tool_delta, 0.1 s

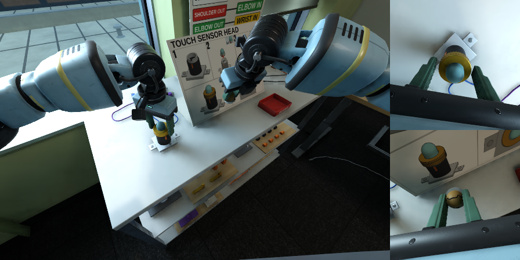R 118 296 419, -10 90 42, 93 -6 37, 26. L -109 358 327, -1 100 0, -91 0 41, 63. Base. Camera 430, 0 75 66, 100 0 0

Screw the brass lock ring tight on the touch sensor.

R500500500500500500474 L500500500500500456500 B500500500
